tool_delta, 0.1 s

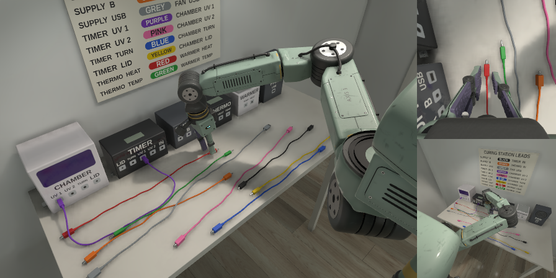R -16 613 711, 19 98 11, 52 -1 -86, 22. Base. Camera 647, -2 63 77, 100 3 0

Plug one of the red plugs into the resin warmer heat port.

R496500513500500500500 B500500500
